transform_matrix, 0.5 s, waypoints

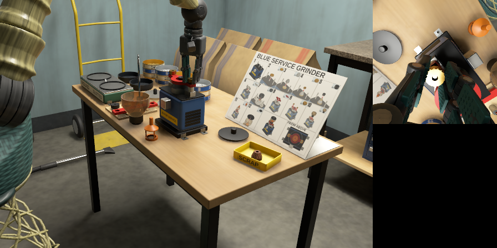R 732 -156 221, -1 1 -100, -42 91 1, 23. Base. Camera -152 -1059 611, 63 66 -41, 73 -68 2
matrix: -0.907 -0.420 -0.009 0.732 -0.420 0.907 0.010 -0.156 0.004 0.013 -1.000 0.221; gripper: 0.023
base: 0.000 0.000 0.000

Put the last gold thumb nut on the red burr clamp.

matrix: -0.928 -0.372 -0.003 0.733 -0.372 0.928 0.000 -0.157 0.003 0.001 -1.000 0.216; gripper: 0.033
